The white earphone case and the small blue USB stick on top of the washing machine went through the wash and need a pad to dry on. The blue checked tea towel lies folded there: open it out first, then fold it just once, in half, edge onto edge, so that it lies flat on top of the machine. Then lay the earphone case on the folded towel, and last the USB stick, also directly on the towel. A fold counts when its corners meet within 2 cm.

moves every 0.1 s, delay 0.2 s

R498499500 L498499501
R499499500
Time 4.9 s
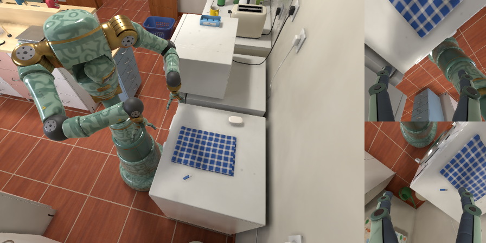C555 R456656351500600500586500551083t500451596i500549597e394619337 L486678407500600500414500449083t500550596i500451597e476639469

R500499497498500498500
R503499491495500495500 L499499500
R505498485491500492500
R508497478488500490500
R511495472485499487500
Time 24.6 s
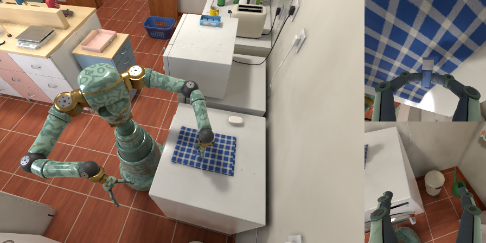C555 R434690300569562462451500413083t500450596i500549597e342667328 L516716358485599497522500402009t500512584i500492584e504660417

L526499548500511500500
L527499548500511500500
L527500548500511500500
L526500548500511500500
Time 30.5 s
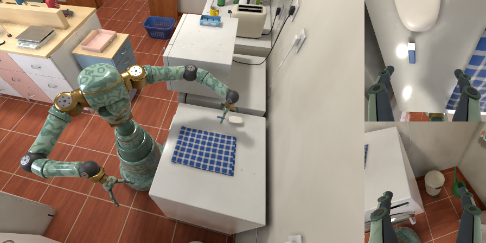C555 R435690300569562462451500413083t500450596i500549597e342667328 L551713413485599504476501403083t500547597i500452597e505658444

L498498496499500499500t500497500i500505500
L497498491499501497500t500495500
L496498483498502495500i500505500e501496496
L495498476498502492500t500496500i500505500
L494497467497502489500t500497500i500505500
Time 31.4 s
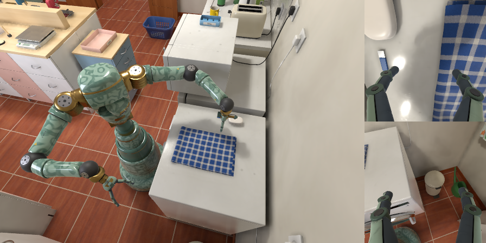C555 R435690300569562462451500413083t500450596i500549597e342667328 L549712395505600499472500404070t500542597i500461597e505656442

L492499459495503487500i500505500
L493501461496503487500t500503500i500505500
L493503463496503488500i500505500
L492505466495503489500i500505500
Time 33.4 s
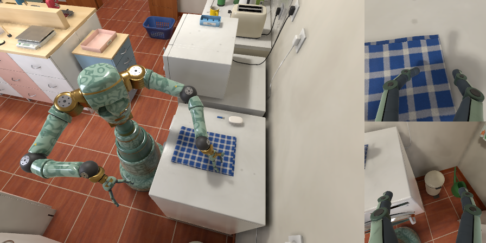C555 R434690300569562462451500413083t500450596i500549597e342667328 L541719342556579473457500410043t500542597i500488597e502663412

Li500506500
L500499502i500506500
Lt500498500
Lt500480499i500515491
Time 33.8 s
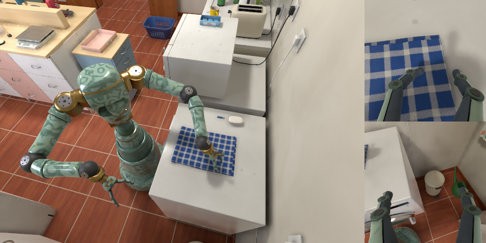C555 R434690300569562462451500413083t500450596i500549597e342667328 L542719343556579473457500410037t500542597i500494597e502663412

Lt500490500i500502500
Lt500492499
Lt500497499
Lt500496499
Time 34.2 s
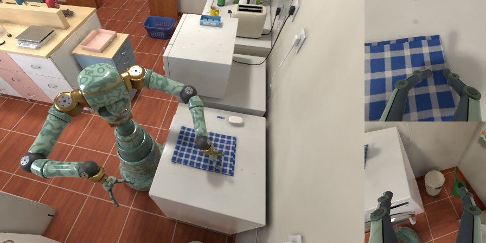C555 R434690300569562462451500413083t500450596i500549597e342667328 L542719343556579473457500410016t500529597i500503594e502663412

Lt500495500i500499500
Lt500495500
Lt500495501
Lt500495500
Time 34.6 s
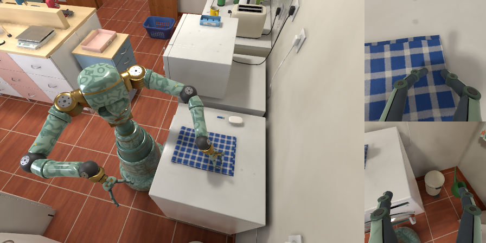C555 R434690300569562462451500413083t500450596i500549597e342667328 L542719343556579473457500410016t500525596i500499597e502663412

Lt500495500
Lt500495500
Lt500495500
Lt500495500
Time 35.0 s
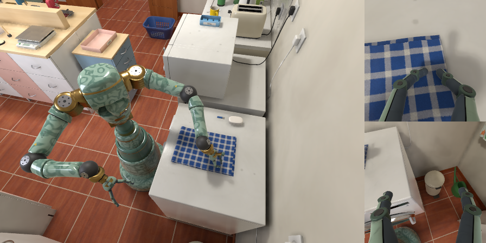C555 R434690300569562462451500413083t500450596i500549597e342667328 L542719343556579473457500410010t500519596i500499597e502663412

Lt500495500
Lt500495500
L499500501t500495500
L499501501t500495500
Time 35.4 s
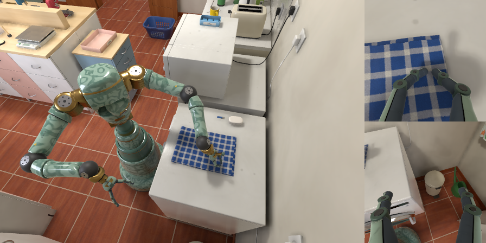C555 R434690300569562462451500413083t500450596i500549597e342667328 L542719343556579473457500410004t500513596i500499597e502663412

L499503501t500495500
L499505501t500495500
L499507501t500494500
L499507501t500493497i500510495
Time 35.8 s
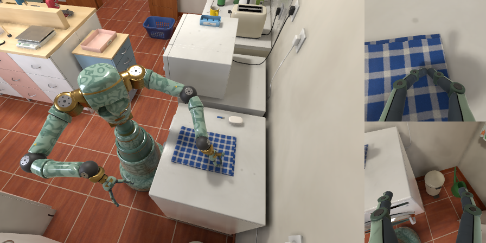C555 R434690300569562462451500413083t500450596i500549597e342667328 L542720343556579473457500410000t500508597i500498597e502664412

L499506502t500479486i500529476
L499504501t500487492i500521487
Lt500496498i500508496
L499500501t500498498i500506497
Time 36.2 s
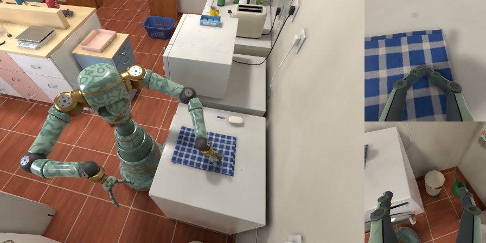C555 R434690300569562462451500413083t500450596i500549597e342667328 L542723343556579473457500410000t500504596i500499597e501665411

Li500506497
Lt500497498
Li500505497
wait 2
L499500501
hold
L497499500
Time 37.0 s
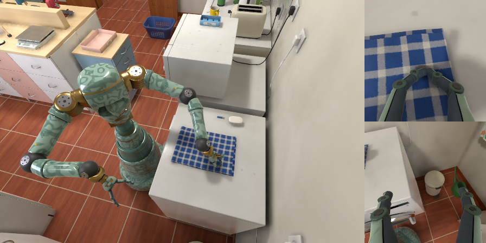C555 R434690300569562462451500413083t500450596i500549597e342667328 L542724343556579473457500410000t500506596i500498596e501666411

L495499500500502500500
L492500499500504500500t500497498
L489500498501505500500
L485500496501506500500
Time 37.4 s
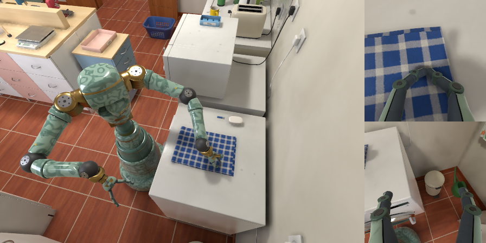C555 R434690300569562462451500413083t500450596i500549597e342667328 L541724342555579472455500411000t500506596i500498596e501666411

L481499494500508500500t500489494i500517489
L478499493500510501500t500476482i500531468
L477500493501511501500t500469467i500534444
L477500493501511501500
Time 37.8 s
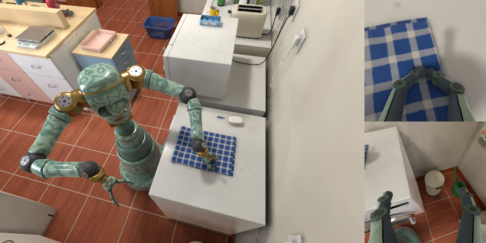C555 R434690300569562462451500413083t500450596i500549597e342667328 L534724340552579467446500416000t500505595i500499596e501666412

L476499493500511500500t500472470i500535444
L476499493500510500500t500474474
L477500493501510501500i500536444
L477500493501510501500
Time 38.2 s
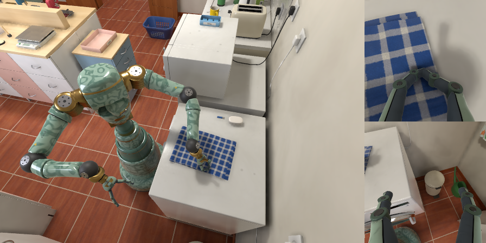C555 R434690300569562462451500413083t500450596i500549597e342667328 L524725336545580460433501426000t500500592i500498596e501665412

L477499493500511501500
L477499492500511501500
L477500492501511501500
L477500493501510500500
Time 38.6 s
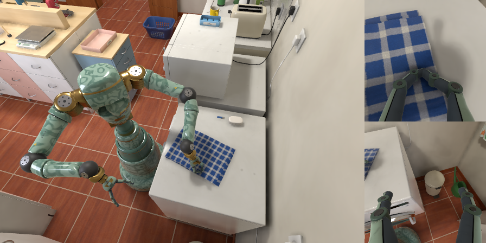C555 R434690300569562462451500413083t500450596i500549597e342667328 L515725333537581455422500437000t500500592i500498596e501665411

L478499493500510500500
L480500494500509501500
L484500495500507501500
L487500497500505500500
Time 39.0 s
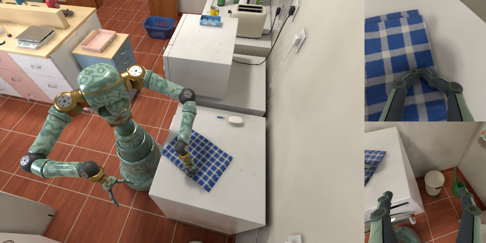C555 R434690300569562462451500413083t500450596i500549597e342667328 L505725329530581450414501449000t500500592i500498596e500666409

L491500498500504500500
L495500499
hold
hold
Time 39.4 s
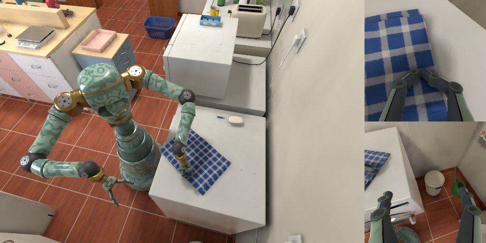C555 R434690300569562462451500413083t500450596i500549597e342667328 L500725328526582448410500456000t500500592i500498596e500666408

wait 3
L499500501500500500500
L497500500500501500500
L494500499500502500500
L490500498500503500500
L488500497501503500500
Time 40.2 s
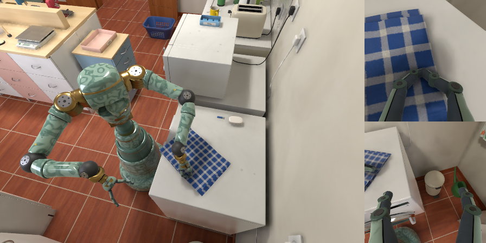C555 R434690300569562462451500413083t500450596i500549597e342667328 L500725327525582448410500456000t500500592i500498596e500666408

L487500497501503500500
L489500498500503500500
L492500499
L496500500500501501500
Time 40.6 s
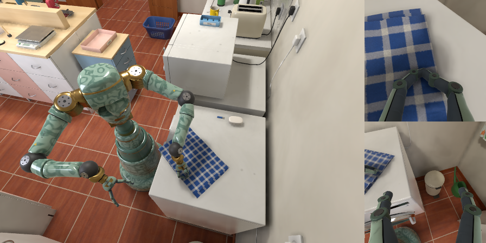C555 R434690300569562462451500413083t500450596i500549597e342667328 L495725326523582448408501460000t500500592i500498596e499666406

L498500500
L500500501500500500500
L500500501
hold
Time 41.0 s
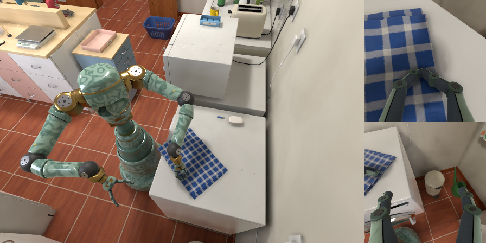C555 R434690300569562462451500413083t500450596i500549597e342667328 L493725325521582447407500463000t500500592i500498596e499666405

L500499501
L500496500
L503492499500499500500
L506489497499497500500
L510489494498494499500t500477479i500535453
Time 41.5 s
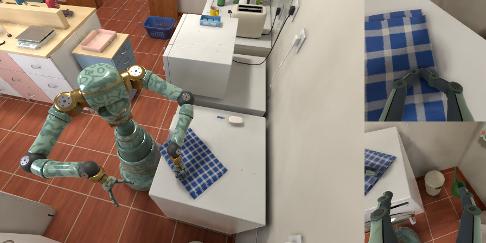C555 R434690300569562462451500413083t500450596i500549597e342667328 L493724325521582447407500462000t500500592i500498596e499666405

L513490489498490499500t500493495i500524478
L516491487498488499500t500516503i500501496
L517493487498488498500t500523504i500478502
L513495489498490498500t500520503i500477502
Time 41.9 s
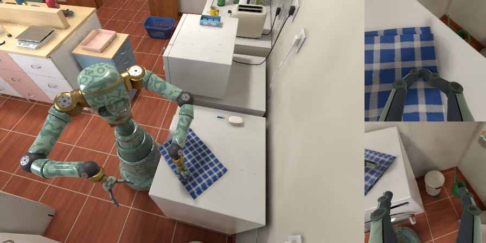C555 R434690300569562462451500413083t500450596i500549597e342667328 L498720321528581448412500453000t500502592i500498596e498665403

L509497493498493499500t500511501i500479503
L505498497499496500500i500491500
L501499500499498500500
L500499501
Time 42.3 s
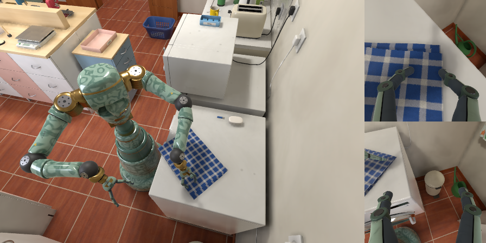C555 R434690300569562462451500413083t500450596i500549597e342667328 L504718317536579450419500442034t500523596i500479597e496665399

hold
Lt500499501
L500500501
L500502501
L500505500
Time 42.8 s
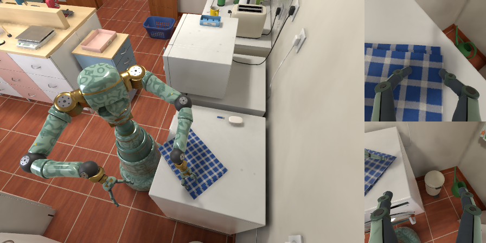C555 R434690300569562462451500413083t500450596i500549597e342667328 L504718317536579450419500441035t500523596i500477597e495665399

L501507499
L502509499
L502510499
L502508500
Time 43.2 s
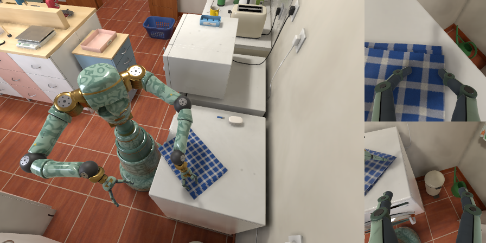C555 R434690300569562462451500413083t500450596i500549597e342667328 L504721316536579450419500441035t500523597i500477597e495667398

L501505500
L500503501
hold
L500499501
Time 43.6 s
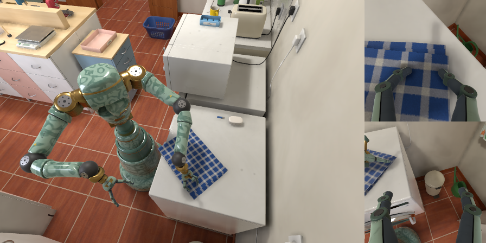C555 R434690300569562462451500413083t500450596i500549597e342667328 L505724315536579450419500441035t500523597i500477597e493668397

L500499501i500501500
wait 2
L500500501t500500499
L500501501
Lt500499500i500502500
Lt500496500i500505499
Li500505500
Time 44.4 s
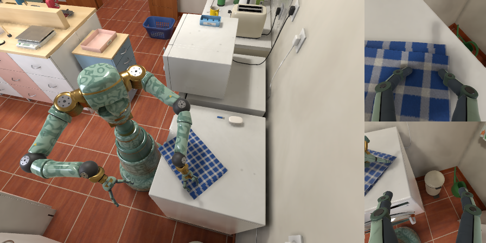C555 R434690300569562462451500413083t500450596i500549597e342667328 L505725315536579450419500441034t500523596i500478597e493669396

Lt500495500i500505500
Lt500495500i500505500
Li500506500
Lt500495500
Lt500495500i500506500
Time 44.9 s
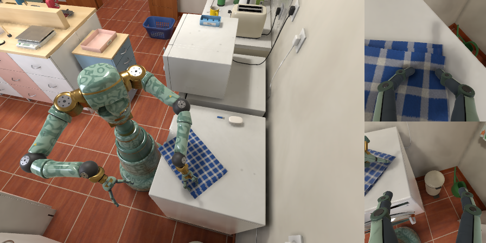C555 R434690300569562462451500413083t500450596i500549597e342667328 L505725315536579450419500441025t500518596i500482597e493669396

Lt500495500i500506500
Lt500494500i500506500
Lt500494500i500507499
Lt500494500i500507499
Lt500494500i500508499
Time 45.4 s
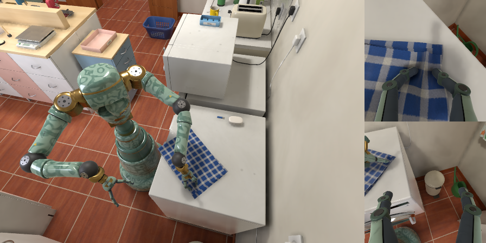C555 R434690300569562462451500413083t500450596i500549597e342667328 L505725315536579450419500441017t500514597i500486598e493669396

Lt500494499i500507499
Lt500493499i500507499
L500500502t500494499i500506499
Lt500495500i500506500
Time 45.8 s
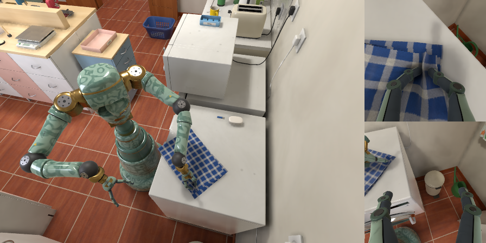C555 R434690300569562462451500413083t500450596i500549597e342667328 L505725315536579450419500441005t500508597i500492597e493669396

Lt500494499i500507499
Lt500498499i500508499
Lt500495498i500507497
Lt500479487i500529479
Lt500468472i500539455
Lt500466461i500538439
hold
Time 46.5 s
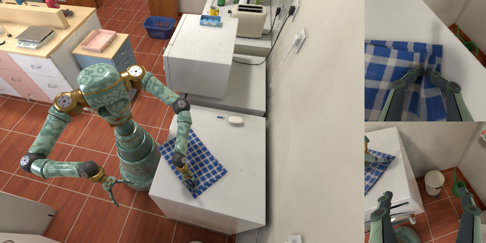C555 R434690300569562462451500413083t500450596i500549597e342667328 L505724315536579450419500441000t500505597i500495598e493669397

Lt500468464i500538441
Lt500470467i500538443
Li500538444
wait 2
L500496503501500500500
L501490506
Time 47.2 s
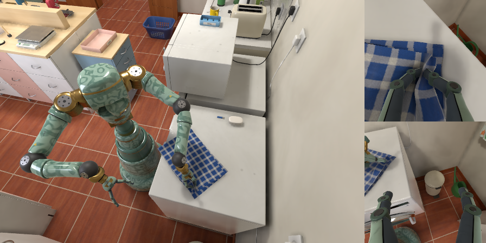C555 R434690300569562462451500413083t500450596i500549597e342667328 L505725315536579450419500441000t500501594i500495596e493669397

L503482510501498501500
L504473514502497502500t500470468
L506464519503497503500
L507459523504496503500
